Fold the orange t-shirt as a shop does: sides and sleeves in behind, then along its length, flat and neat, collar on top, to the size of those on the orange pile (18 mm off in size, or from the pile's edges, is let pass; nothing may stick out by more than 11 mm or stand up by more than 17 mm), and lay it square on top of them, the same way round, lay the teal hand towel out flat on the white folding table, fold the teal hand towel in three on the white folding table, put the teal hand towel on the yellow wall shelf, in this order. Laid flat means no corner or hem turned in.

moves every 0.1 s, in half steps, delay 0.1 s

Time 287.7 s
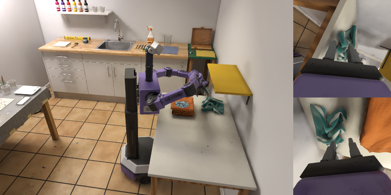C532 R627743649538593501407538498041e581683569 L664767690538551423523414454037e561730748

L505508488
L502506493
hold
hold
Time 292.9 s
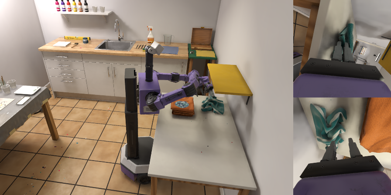C532 R627743649538593501407538498041e581683569 L671769680521542412510409459009e577733722

hold
hold
R497498499503500501500 L499496503
R496496495504500501500 L496492508500498500500
R493492490507500502500 L492486515503494501500
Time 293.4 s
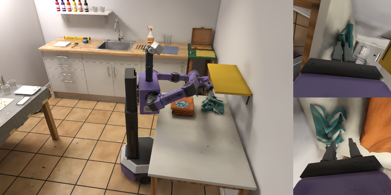C532 R627743649538593501407538498041e581683569 L671769680521542412510409459009e577733722

R488486483511500501500 L488480521503492501500
R486480477515500501500 L485474530505488503500
R483476472518500503500 L480466536505486503500
R481474466520500502500 L477460541507484502500e451488581
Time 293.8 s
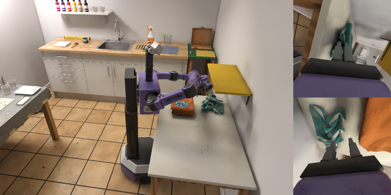C532 R625742647537593506407537500041e580683564 L670766683524543413512410458009e573732731

R478472465522498503500 L474458542507482502500e450482579
R478472465522498503500 L474456544507482502500e449478571
R478472465522498503500 L472452545507482502500e449474565
R479472462524500503500 L472448545507480502500
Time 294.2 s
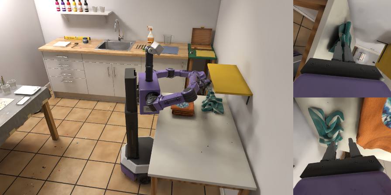C532 R622737642536592517407536504041e578685552 L666760690532547418518412456009e565730744

R481474462525500505500 L470442545505480503500
R481474460527500504500 L469436546505478503500
R481476460527500504500 L466432545506478504500
R481478460528500503500 L465426543506476504500
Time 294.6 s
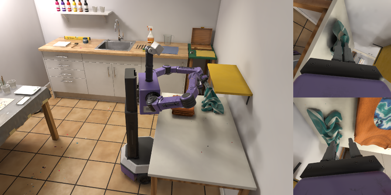C532 R619733636534589530406533508041e574689540 L661751698541550424524414456009e556725754

R483480461527500504500 L465426541506478504500
R489486472520500502500 L474446529503484503500
hold
R499498496
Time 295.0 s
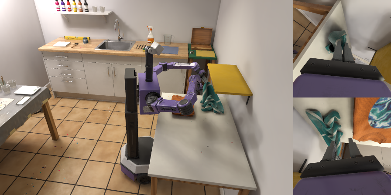C532 R616729630533584542405530513041e568695529 L656739704549554431531416457009e548718760

R500500500
hold
hold
hold
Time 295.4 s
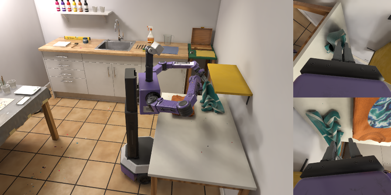C532 R616729629532584544405530513041e567696528 L656738705549554432532416457009e547718761

hold
hold
hold
R494492487509498503500 L488474514502492499500
R489486474518498505500 L476448529504484501500
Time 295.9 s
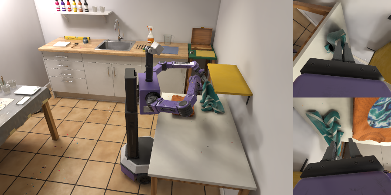C532 R616729629532584544405530513041e567696528 L656738705549554432532416457009e547718761

R483480461527498504500 L464426539505476503500
R480478456530498503500 L460416540505476503500
R480478456531500505500 L463414535505476503500
R483478459531500505500 L469412533505476503500
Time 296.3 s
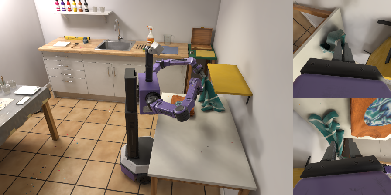C532 R613726623530577556405525516041e562700520 L650727711557556440538417459009e540714764

R483480461533500504500 L471408526504476505500
R483480459533498504500 L473404521504478505500e484476503
R482480457535498503500 L474400517503478503500e496478499
R480480458535498505500 L475398512503478503500e499474496
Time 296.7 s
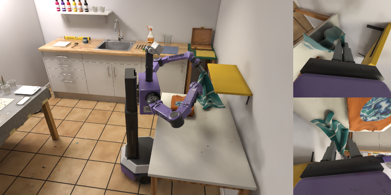C532 R610723617528567569404520520041e552707512 L646712715563558449545419463009e536709766

R481482460535500505500 L476396510503478503500
R481482462535500505500 L478394509503478503500
R481482462533500504500 L478394505503478503500
R484482463531498505500 L482396502501480504500
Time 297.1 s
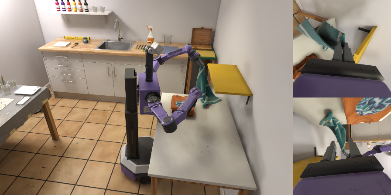C532 R607720610526553581404513523041e540713506 L642696717567560458551420467009e536704765

R483484468528498503500 L484396497501480504500
R484486471528498503500 L484396490501482504500
R484488476527500504500 L487394485503484501500e526446469
R486490475525500505500 L488394483503484501500
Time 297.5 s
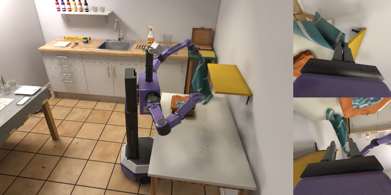C532 R605717605525539589403507524041e530716504 L639679716570562466556422473009e538696761

R486490477522500503500 L490398482503486501500
R487488479522498503500 L490402482501486502500
R488490483520498502500 L491414484501488502500
R489490485517500501500 L491426486501488502500
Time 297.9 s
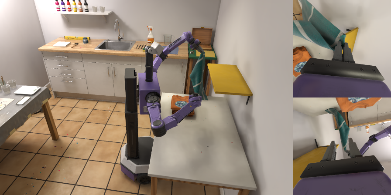C532 R603715601524528593403502525041e523718503 L637662714572564472559423477009e542687755

R492494488513500500500 L493444490
R493496492509500501500 L496460495500494500500
L497478499
R499498498 L500490500
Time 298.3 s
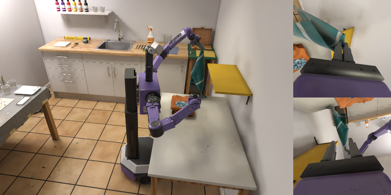C532 R601714599524521595403500525041e519719503 L636653712572564475561423479008e544679749

hold
hold
hold
hold
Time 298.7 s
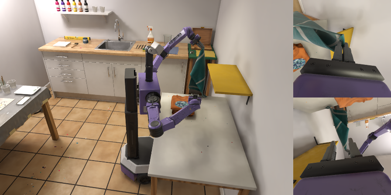C532 R601714599524521595403499524041e519719503 L636653712573564475561423479008e544679749

hold
hold
hold
hold
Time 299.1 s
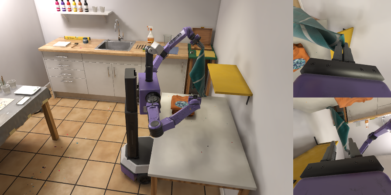C532 R601714599524521595403499524041e519719503 L636653712573564475561423479008e544679749

hold
hold
hold
hold
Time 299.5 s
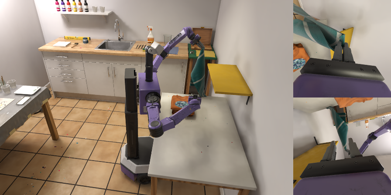C532 R601714599524521595403499524041e519719503 L636653712573564475561423479008e544679749

hold
hold
hold
R500498500 L500496500
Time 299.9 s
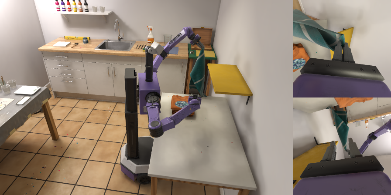C532 R601714599524521595403499524041e519719503 L636653712573564475561423479008e544679749

R500490500e500488500 L500490500e504494501
R500478500e500478500 L499478498e504482501
R498466501e500464500 L499466498e503470501
R498454501e500454500 L498454501e500456500
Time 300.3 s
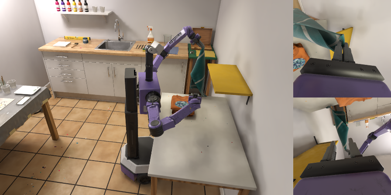C532 R601712599524521595403499524041e519718503 L636651712573564475561423479008e544678749

R498444501e500448500 L498442501e501446497
R500432500e502442499 L498432501e502438493
R500436500e502442499 L499434498e503438495
R500438500e502442499 L500436500e501440496
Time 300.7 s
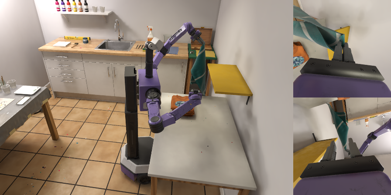C532 R601703599524521595403499524041e519710503 L636641712573564475561423479008e545670748

R500442500e500444500 L500442500e499442498
R500444500e500446500 L500446500e500446500
R500446500e500446500 L500446500e500446500
R500448500e500446500 L500446500e501446502
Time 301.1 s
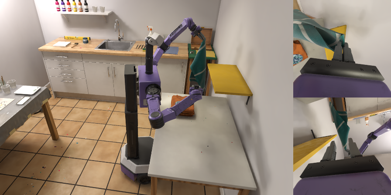C532 R601693599524521595403499524041e519701503 L636632712573564475561423479008e545660748

R500446500e500444500 L500444500e499444503
R500442500e500442500 L498442501e499442503
R498440501e500440500 L498440501e500442500
R498440501e500442500 L498440501e499442498
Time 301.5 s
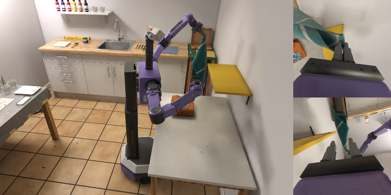C532 R601684599524521595403499524041e519692503 L636623712573564475561423479008e545651748

R498444501e500446500 L500444500e499444498
R500446500e500448500 L500448500e500448500
R500448500e500448500 L500448500e500448500
R500450500e500448500 L500450500e501450502
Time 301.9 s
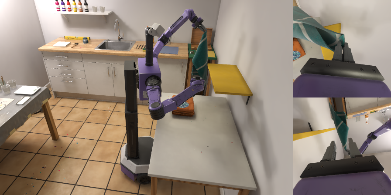C532 R601675599524521595403499524041e519683503 L636614712573564475561423479008e545642748

R500450500e500448500 L500448500e501448502
R500446500e500446500 L500444500e500444500
R499444498e500444500 L500442500e500444500
R499444498e500442500 L500442500e500444500
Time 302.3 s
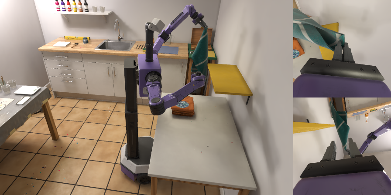C532 R601667600524521595403499524041e519674503 L636605712573564475561423479008e545633748

R499444498e500442500 L498444501e500444500
R500446500e500446500 L498448501e499446503
R500452500e498446501 L498454501e498452507
R498464501e498454501 L500464500e499460509
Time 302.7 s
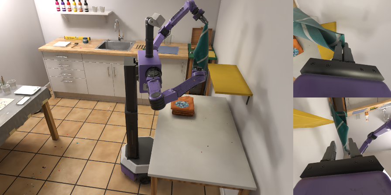C532 R601658599524521595403499524041e519665503 L636596712573564475561423479008e545624748

R498478501e498468501 L500478500e498474507
hold
hold
hold
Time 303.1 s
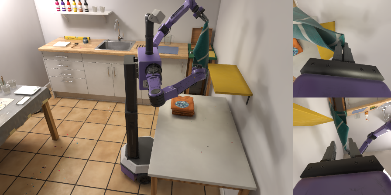C532 R601655599524521595403499524041e519659503 L636593712573564475561423479008e544619749

hold
R500498500
hold
hold
